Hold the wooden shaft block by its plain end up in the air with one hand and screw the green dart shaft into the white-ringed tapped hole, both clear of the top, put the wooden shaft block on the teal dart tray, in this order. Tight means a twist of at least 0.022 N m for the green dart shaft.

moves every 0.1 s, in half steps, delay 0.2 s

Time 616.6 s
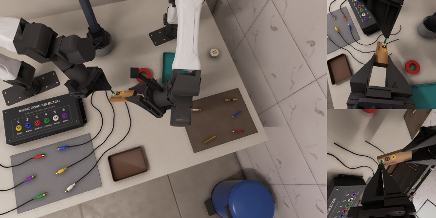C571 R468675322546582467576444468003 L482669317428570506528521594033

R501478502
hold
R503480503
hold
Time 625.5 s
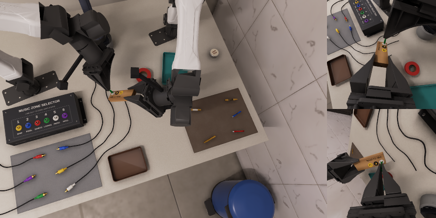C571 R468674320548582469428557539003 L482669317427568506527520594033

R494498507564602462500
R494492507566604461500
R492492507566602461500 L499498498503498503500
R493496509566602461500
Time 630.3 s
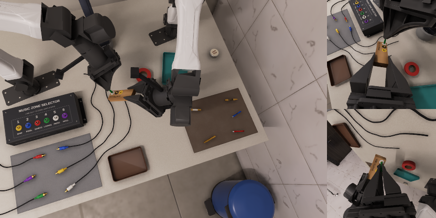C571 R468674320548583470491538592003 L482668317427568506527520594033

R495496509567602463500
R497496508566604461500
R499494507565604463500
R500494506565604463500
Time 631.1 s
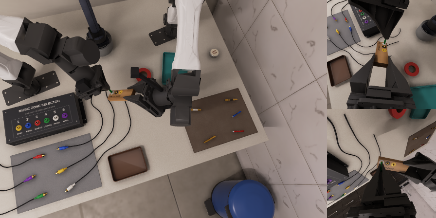C571 R468674322548583473588453511003 L481668317426567506526520594033

R499498503510516494500
R499502503484466513500
R497504503459426527500
R497504503445404535500
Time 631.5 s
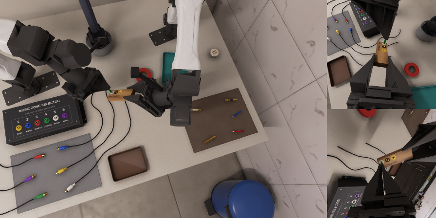C571 R468674322548583473580446475003 L481668317426567506526520594033

R497502499439394537500
R499500498438392538500
R499498496438392538500
R499498496439394537500
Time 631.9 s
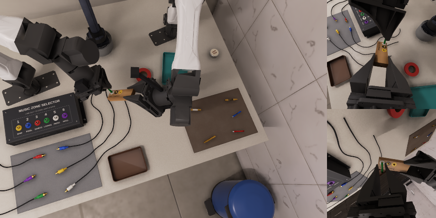C571 R467675322547584473583468546017 L482668317426567506526520594033

R500498496438394538500
R503498497437394536500
R503500497438394538500
R504502494437394536500
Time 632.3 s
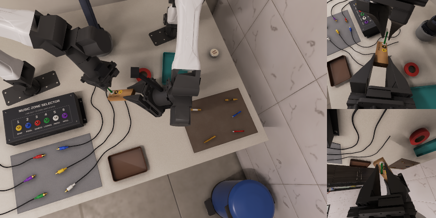C571 R467675321547584472531514594017 L482668317426567506526520594033

R505496496438396533500
R504492499438396533500
R502492499436396534500
R502492499436396534500
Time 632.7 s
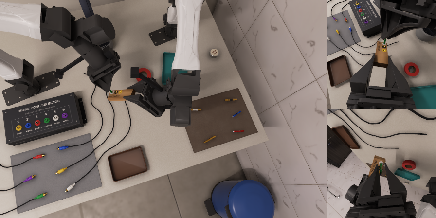C571 R468674321548583471458551575017 L482668317426567506526520594033

R503492501436396534500
R505492502440400533500
R503496501447412530500
R502500499461436522482
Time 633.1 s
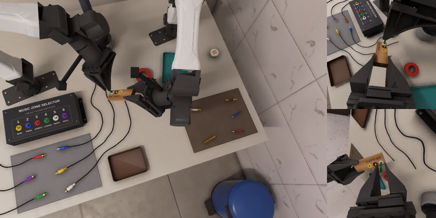C571 R468673320548582470414551503017 L482668317426567506526520594033

R501502502490484506500
R501504504518532491500
R499506498541572477500
R497506497555594470500
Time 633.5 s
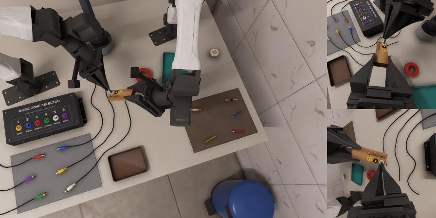C571 R468673321548582470413539469004 L482668317426567506526520594033

R496504500559604466500
R496504501562604467500
R497504503564604466500
R495502504565606463500
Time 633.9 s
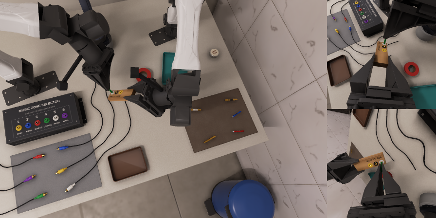C571 R468674320547583469428556540004 L482668317427568506527520594033

R496496506564606462500
R497492508564604462500
R494494507564602462500
R494498507565604463500
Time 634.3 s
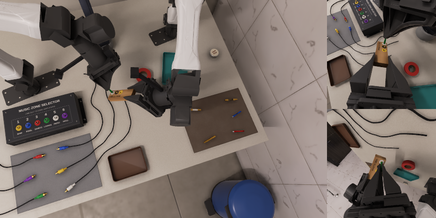C571 R467674320548583471491538592004 L482668317427568506527520594033

R497498508565604463500
R499496507564604462500
R499496507564604462500
R500494506564604462500
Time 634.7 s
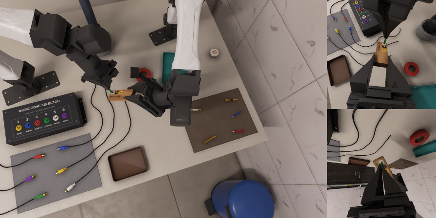C571 R467674321548583472560492579004 L482668317427568506527520594033

R501494504565606463500
R501494504563602464500
R501494502552588469500
R501496502538566476514
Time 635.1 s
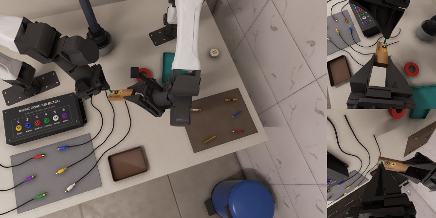C571 R468674322548583473588453510004 L482668317426567506526520594033

R500500500511518496500
R497504499484468513500
R497504499459426527500
R501498497444404533500
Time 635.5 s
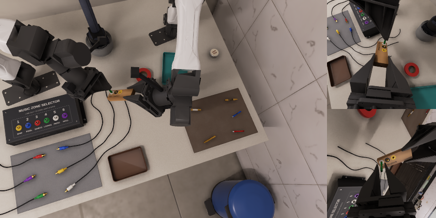C571 R467674322548584473580446475018 L481668317426567506526520594033

R503494497441396534500
R501496497439394535500
R499500498439394535500
R499500496439394537500
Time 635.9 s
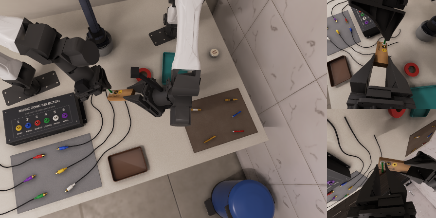C571 R467674322547584473583468546018 L481668317426567506526520594033

R500498496438394538500
R503496497437394536500
R503500497437396536500
R505502496437396536500
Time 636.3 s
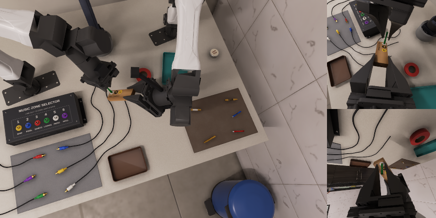C571 R467675321547584472530515594018 L481668317426567506526520594033

R507496497437394536500
R504492500438396533500
R504494500437396536500
R503498501437396536500
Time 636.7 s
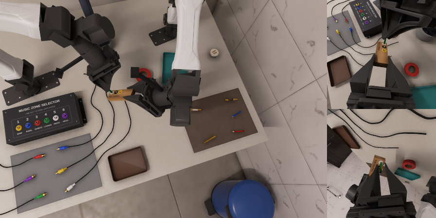C571 R468674321548583471458551575018 L481668317426567506526520594033

R504496500436396534500
R504494500440398533500
R504494500447414530500
R502498499459432523500
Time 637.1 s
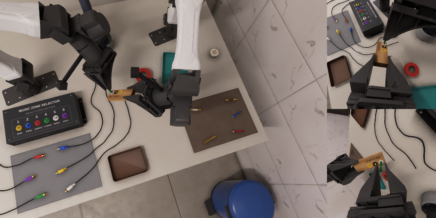C571 R468674321548583470414551503018 L481668317426567506526520594033

R500500500477460511500
R500500500491484504500
R502500499497496499500
hold
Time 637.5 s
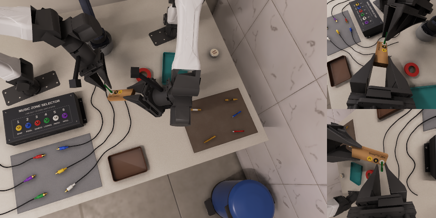C571 R469673320548582470416534458018 L481668317426567506526520594033

R500500500
R500500500501504497482
R498500501512524493500
R498502501527550487500
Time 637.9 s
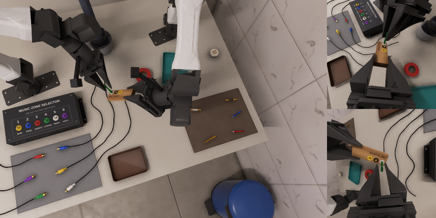C571 R469673321548582470416534458015 L481668317426567506526520594033

R498504501543578479500
R495506498555594470500
R494504500559602466500
R494504502561604465500
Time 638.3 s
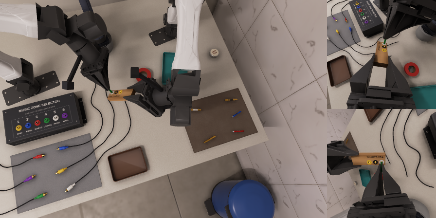C571 R468674320547583469415552510003 L482668317426567506526520594033

R495504504564606466500
R493502505564606466500
R494496507565604463500
R494492507564604462500
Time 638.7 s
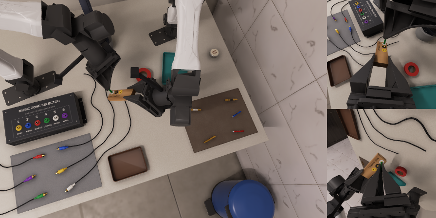C571 R468674320547583470463549579003 L482668317427568506526520594033

R492496507564604462500
R492500507563604464500
R494498507565604463500
R496496506564604462500
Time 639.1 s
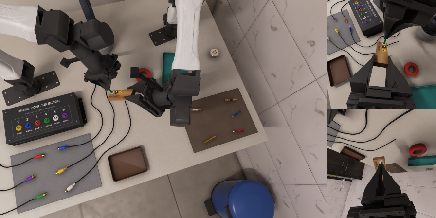C571 R467674321548583471537511592003 L482668317427568506526520594033

R499496507562604462500
R499496507563604464500
R498496505563604464500
R498496505561602465500
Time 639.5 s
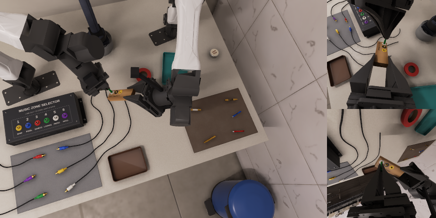C571 R467674322548583472585465540003 L482668317426567506526520594033

R500496504552590469500
R500496504538566476514
R498500501511516496500
R496504501484466515500
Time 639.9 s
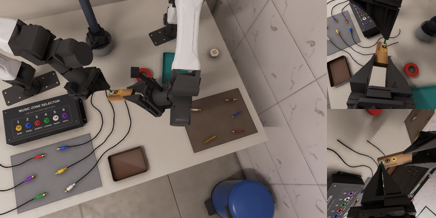C571 R468674322548583473579445472008 L481668317426567506526520594033

R497504503460426529500
R500498500446404532500
R500496496441394534500
R499498496439392535500
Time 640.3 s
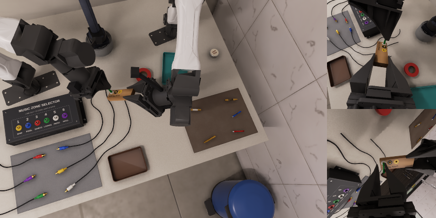C571 R467675323546584473589457517017 L481668317426567506526520594033

R499498498439392535500
R501496497439394537500
R502496495439396537500
R504496494438394538500
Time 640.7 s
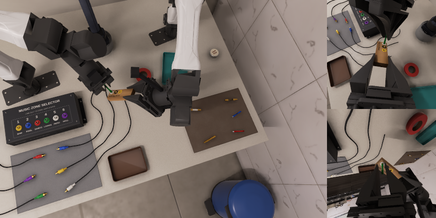C571 R466675322547584472555497583017 L481668317426567506526520594033

R502500495438394538500
R505502496438394538500
R503494497438396533500
R501492497438396533500
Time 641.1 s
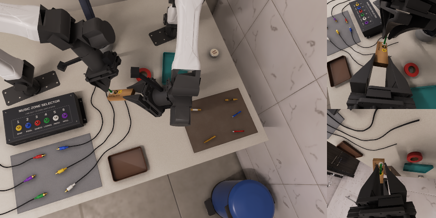C571 R467674321547583471484540590017 L481668317426567506526520594033

R499494498437396536500
R502496499437396536500
R503496501439396535500
R503494503441398534500
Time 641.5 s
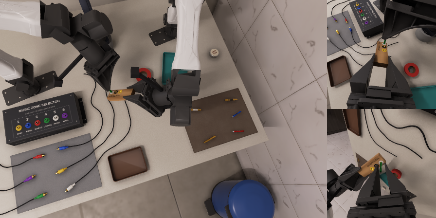C571 R467674320547583470424555533017 L481668317426567506526520594033

R505496502449412529500
R504498500461434522482
R503502501490484506500
R501504504518532491500
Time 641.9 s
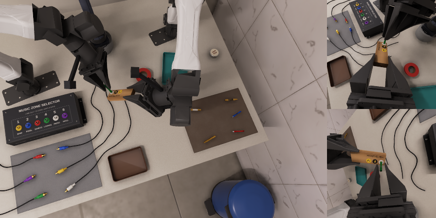C571 R468673320547583470413537466013 L481668317426567506526520594033

R497506499541572477500
R497506497555594470500
R496506500559604466500
R494506502561606465500
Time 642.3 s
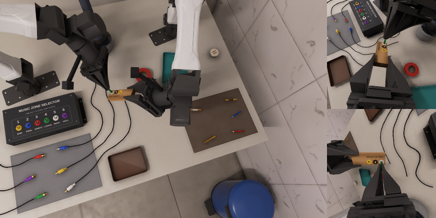C571 R468674320547583470415552509003 L482668317426567506526520594033

R495506504562606467500
R493502505564606466500
R494496507565606463500
R494492507564604462500
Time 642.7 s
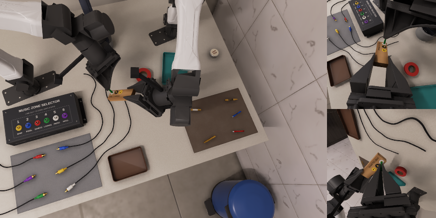C571 R468674320547583470464549579003 L482668317427568506526520594033

R491494506564604462500
R490498506565604463500
R492498507565604463500
R497498508562604462500
